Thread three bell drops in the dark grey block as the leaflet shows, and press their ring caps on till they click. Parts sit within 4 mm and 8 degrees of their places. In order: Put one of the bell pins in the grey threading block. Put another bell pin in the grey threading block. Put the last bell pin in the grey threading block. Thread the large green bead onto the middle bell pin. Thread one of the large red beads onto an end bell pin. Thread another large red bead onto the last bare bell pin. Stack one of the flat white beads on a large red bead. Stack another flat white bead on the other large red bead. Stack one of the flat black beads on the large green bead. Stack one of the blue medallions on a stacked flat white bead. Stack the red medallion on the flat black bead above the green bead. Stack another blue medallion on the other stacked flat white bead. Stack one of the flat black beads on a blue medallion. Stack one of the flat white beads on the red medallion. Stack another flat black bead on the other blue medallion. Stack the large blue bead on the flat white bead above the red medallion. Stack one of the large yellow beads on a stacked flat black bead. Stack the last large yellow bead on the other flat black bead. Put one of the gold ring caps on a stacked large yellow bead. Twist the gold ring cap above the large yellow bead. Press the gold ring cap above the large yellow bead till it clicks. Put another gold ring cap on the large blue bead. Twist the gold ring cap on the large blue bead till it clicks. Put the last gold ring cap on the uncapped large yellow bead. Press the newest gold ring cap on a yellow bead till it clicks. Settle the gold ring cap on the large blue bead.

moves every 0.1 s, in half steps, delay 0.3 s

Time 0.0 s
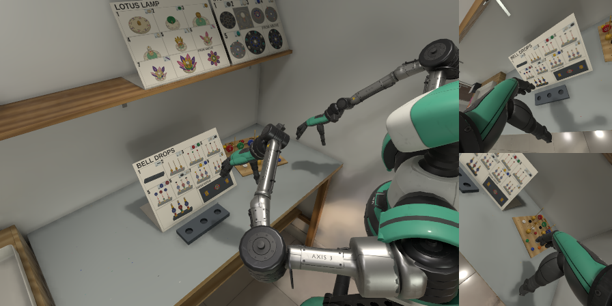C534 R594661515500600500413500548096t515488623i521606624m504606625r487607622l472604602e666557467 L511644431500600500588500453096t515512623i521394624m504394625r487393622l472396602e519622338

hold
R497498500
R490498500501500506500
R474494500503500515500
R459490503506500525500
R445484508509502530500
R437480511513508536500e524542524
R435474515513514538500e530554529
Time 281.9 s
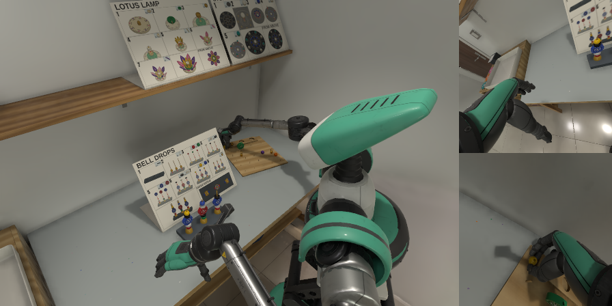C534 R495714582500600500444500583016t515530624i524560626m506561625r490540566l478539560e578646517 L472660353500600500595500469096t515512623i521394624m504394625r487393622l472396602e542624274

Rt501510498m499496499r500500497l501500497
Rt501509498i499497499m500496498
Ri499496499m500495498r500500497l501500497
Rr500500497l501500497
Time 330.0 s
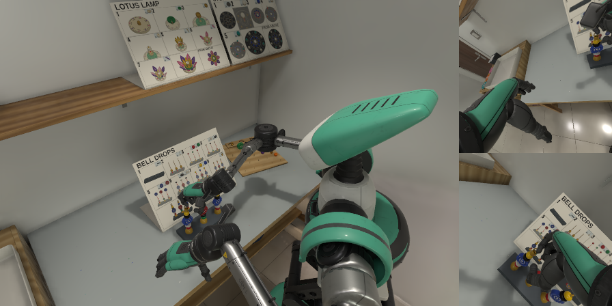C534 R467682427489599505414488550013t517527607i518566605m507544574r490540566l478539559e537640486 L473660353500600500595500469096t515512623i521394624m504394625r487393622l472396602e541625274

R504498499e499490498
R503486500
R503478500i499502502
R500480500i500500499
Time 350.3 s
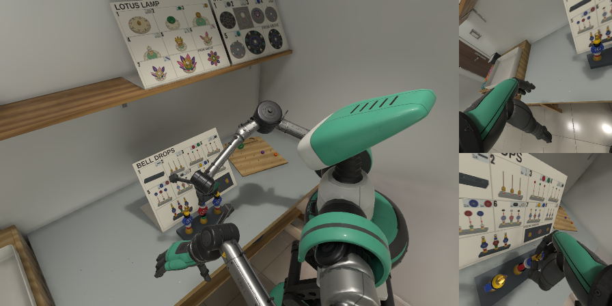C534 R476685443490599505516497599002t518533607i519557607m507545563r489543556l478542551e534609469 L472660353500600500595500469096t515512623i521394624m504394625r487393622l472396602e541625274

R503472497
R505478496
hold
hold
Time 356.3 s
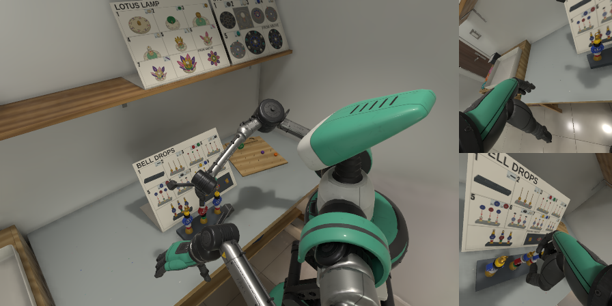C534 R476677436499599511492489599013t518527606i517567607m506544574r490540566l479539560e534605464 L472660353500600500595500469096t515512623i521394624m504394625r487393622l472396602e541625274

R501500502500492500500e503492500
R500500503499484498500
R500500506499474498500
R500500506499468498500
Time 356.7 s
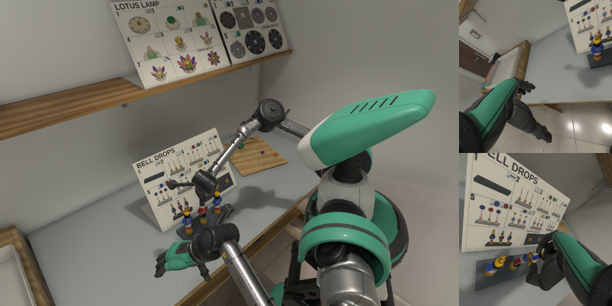C534 R476677436499599510491490599013t518527606i517567607m506544574r490540566l479539560e534605465 L472660353500600500595500469096t515512623i521394624m504394625r487393622l472396602e541625274

R498500507497464500500
R498500507496462498500
R499498508497460497500
R499498508497460497500
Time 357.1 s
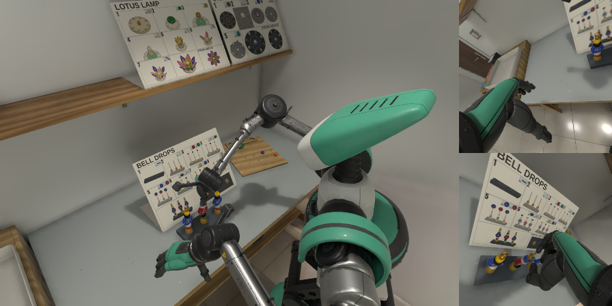C534 R476677437498600509472491596013t518527606i517567607m506544574r490540566l479539560e537603468 L472660353500600500595500469096t515512623i521394624m504394625r487393622l472396602e541625274

R498500507499462498500e519510549
R498500507499462498500
R498500507497462497500
R498500507496462498500
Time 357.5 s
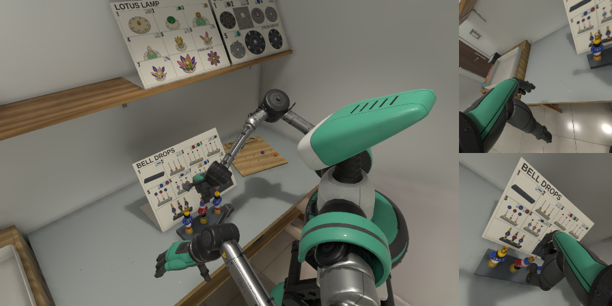C534 R475677439498600506446494584013t518527606i517567607m506544574r490540566l479539560e541601476 L472660353500600500595500469096t515512623i521394624m504394625r487393622l472396602e541625274

R501500507497462500500
R499500508497462500500
R498498507497462497500e529500536
R498500507497462497500
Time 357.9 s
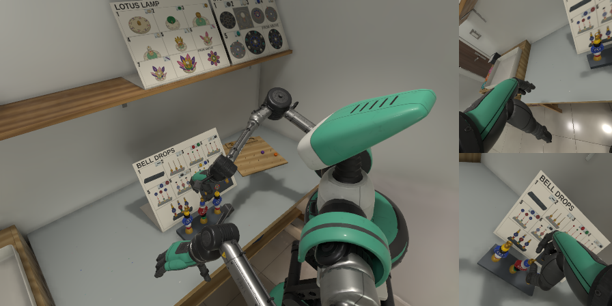C534 R475677440498600504425496566013t518527606i517567607m506544574r490540566l479539560e545603485 L472660353500600500595500469096t515512623i521394624m504394625r487393622l472396602e541625274

R498500507497464500500
R500500506497468500500
R500498506499478498500
R500498503499486498500
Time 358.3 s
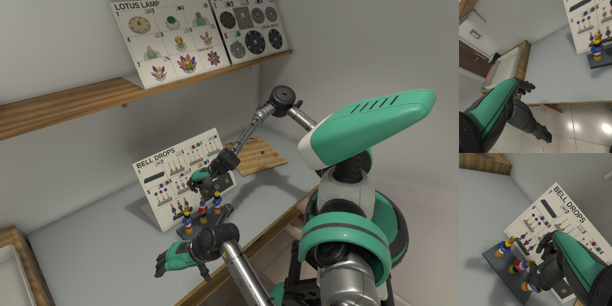C534 R475677442499600502410499543013t518527606i517567607m506544574r490540566l479539560e550604493 L472660353500600500595500469096t515512623i521394624m504394625r487393622l472396602e541625274

R498500501
R500500500500498500500
hold
hold
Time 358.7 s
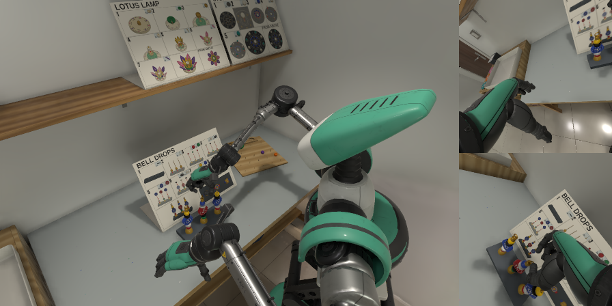C534 R474677442500600500404500529013t518527606i517567607m506544574r490540566l479539560e553606497 L472660353500600500595500469096t515512623i521394624m504394625r487393622l472396602e541625274

hold
R501502502
R501506502
R501510502
R502512499
R502512499
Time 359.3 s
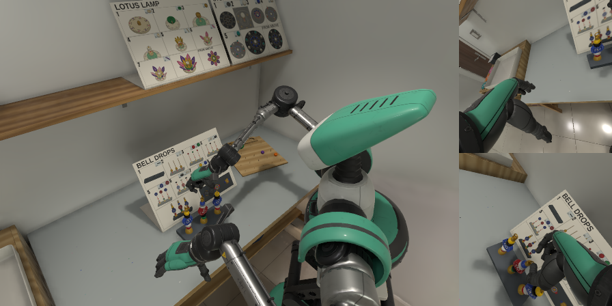C534 R474678443500600500404500528013t518527606i517567607m506544574r490540566l479539560e554606498 L472660353500600500595500469096t515512623i521394624m504394625r487393622l472396602e541625274

R503512500
R501512502
R501512502
R501510502e497500497
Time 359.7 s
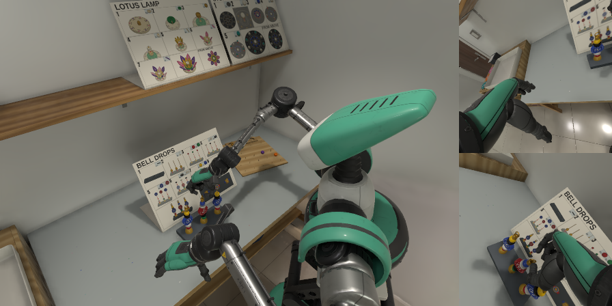C534 R475680443500600500404500528013t518527606i517567607m506544574r490540566l479539560e553607498 L472660353500600500595500469096t515512623i521394624m504394625r487393622l472396602e541625274

R503510500e497500497
R501510502
R501512502
R501512502
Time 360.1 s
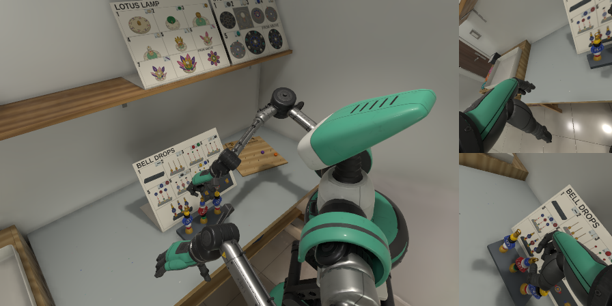C534 R475683443500600500404500528013t518527606i517567607m506544574r490540566l479539560e553608498 L472660353500600500595500469096t515512623i521394624m504394625r487393622l472396602e541625274

R503510500
R502510499
hold
R500502500
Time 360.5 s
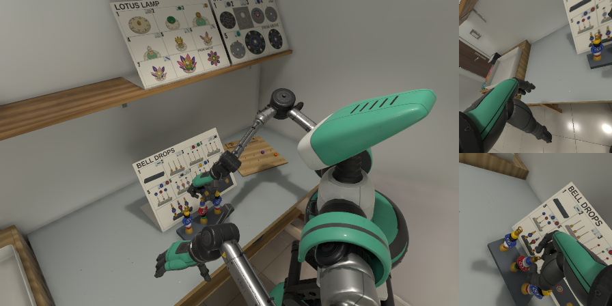C534 R475685443500600500404500528013t518527606i517567607m506544574r490540566l479539560e552609498 L472660353500600500595500469096t515512623i521394624m504394625r487393622l472396602e541625274

hold
hold
Rt500503500i500497500
Rt500505500i500496500
Ri500496500
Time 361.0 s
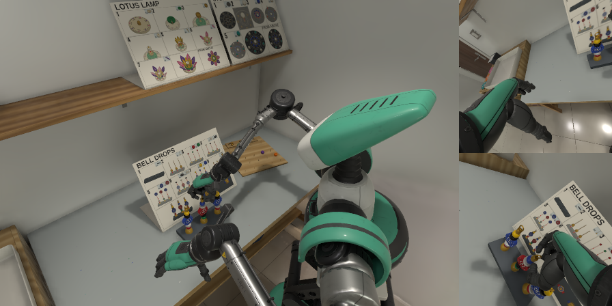C534 R475686443500600500404500528013t518527606i517567607m506544574r490540566l479539560e552609498 L472660353500600500595500469096t515512623i521394624m504394625r487393622l472396602e541625274

Rt500503500i501495500
Ri501495500
Rt500501500i501495500
Rt500502500i500495500
Rt500501500i499500500
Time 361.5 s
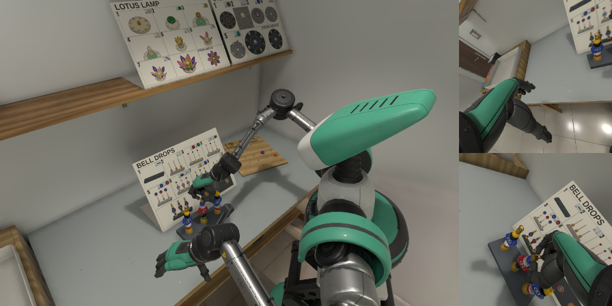C534 R475686443500600500404500528006t518531606i518563608m506544574r490540566l479539560e552609498 L472660353500600500595500469096t515512623i521394624m504394625r487393622l472396602e541625274

Rt500501499i500499499l500500499
Rt501503497i501496497m500500497r500500497l501500498
Rt501504497l501500497
Rt500505498i501494498m500500497r500500497
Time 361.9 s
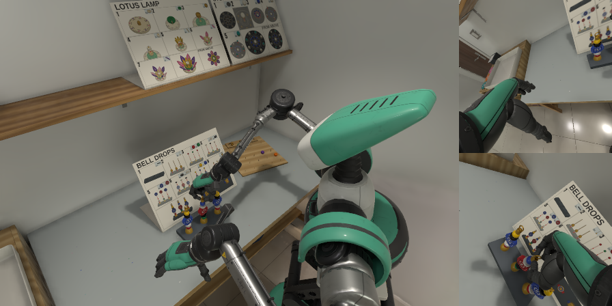C534 R475686443500600500404500528003t517532607i518559608m506544574r490540566l479539560e552609498 L472660353500600500595500469096t515512623i521394624m504394625r487393622l472396602e541625274

Rm500500497r500500497l501500497
Rm500500497
Rm500500497r500500497l501501498
Rm500500497r500501497l500500498
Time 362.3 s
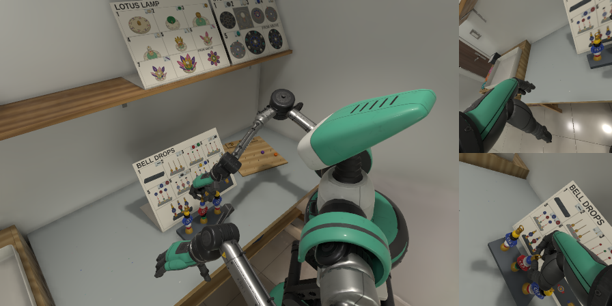C534 R475686443500600500404500528002t518534605i519558607m506544571r490540563l479539557e552609498 L472660353500600500595500469096t515512623i521394624m504394625r487393622l472396602e541625274

R500500500500506500500
R500500500500514500500t501504498m500500497r500501497l500500498
R500500500498524501500e488490484
R502500499498532501500m500500497r500501498l500501499
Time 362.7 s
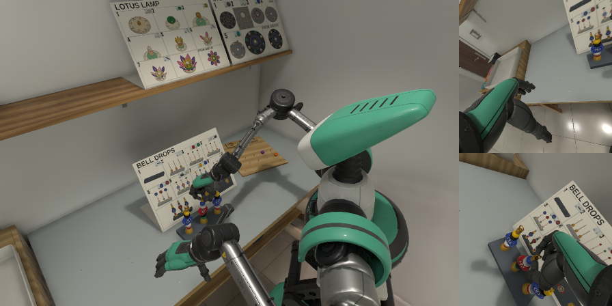C534 R475686443500600500404500528002t517534606i518558608m506544567r490540560l479539554e552609498 L472660353500600500595500469096t515512623i521394624m504394625r487393622l472396602e541625274

R503500500499536498500
R502500499500536497500
R500500500500536500500m500501499r500501499l500501499
R502500499500534500500
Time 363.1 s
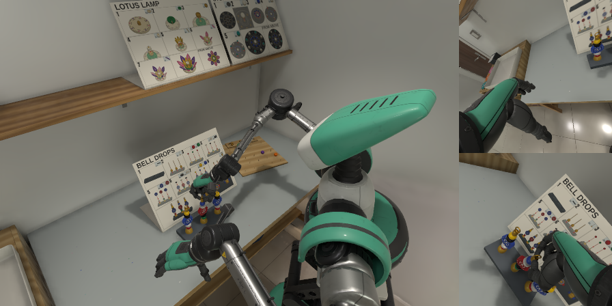C534 R475686443499600500410499543002t518534606i518558608m506544564r490541557l479540552e550608495 L472660353500600500595500469096t515512623i521394624m504394625r487393622l472396602e541625274

R502500499500532500500
R502500499500528500500
R501500502500520500500
R501500502502512499500
